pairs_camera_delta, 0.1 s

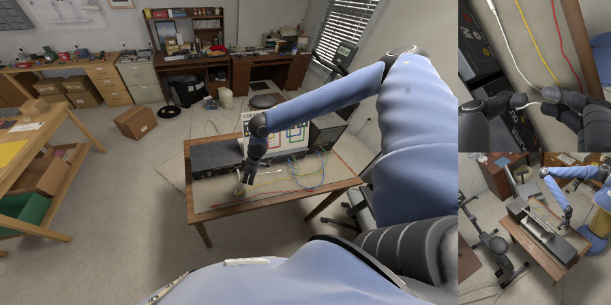R 107 121 842, -3 53 84, -25 82 -52, 21, tips 0 -23 158, 15 21 160, -15 21 160. Base. Camera 809, 0 -66 -75

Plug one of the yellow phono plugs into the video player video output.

position x=+3 y=+14 z=+4 rotation rx=+1.4 ry=-9.0 rz=-10.8 thumb thumb_x=+0 thumb_y=+0 thumb_z=+0 index index_x=+0 index_y=+0 index_z=+0 middle middle_x=+0 middle_y=+0 middle_z=+0 | base forward=+0 left=+0 turn_left=+0.0
